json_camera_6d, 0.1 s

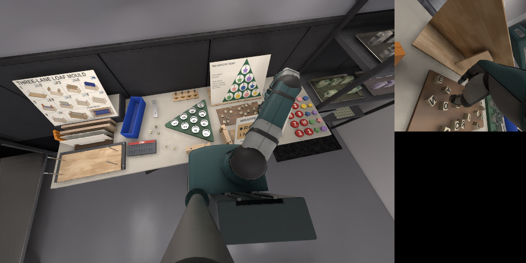R 443 -153 955, -27 31 91, -22 90 -37, 20, tips 15 22 124, 15 72 125, 6 44 74. Base. Head -3 68. Camera 893, 0 -37 -93
{"arm": {"position": [0.443, -0.153, 0.955], "rotation": [0.937, 0.302, 0.176, -0.222, 0.903, -0.368], "gripper": 0.020, "thumb": [0.015, 0.022, 0.124], "index": [0.015, 0.072, 0.125], "middle": [0.006, 0.044, 0.074]}, "base": [0.000, 0.000, 0.000], "head": [-0.046, 1.187]}

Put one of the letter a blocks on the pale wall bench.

{"arm": {"position": [0.443, -0.153, 0.957], "rotation": [0.938, 0.300, 0.176, -0.221, 0.904, -0.365], "gripper": 0.020, "thumb": [0.015, 0.022, 0.125], "index": [0.015, 0.072, 0.125], "middle": [0.006, 0.043, 0.074]}, "base": [0.000, 0.000, 0.000], "head": [-0.047, 1.187]}
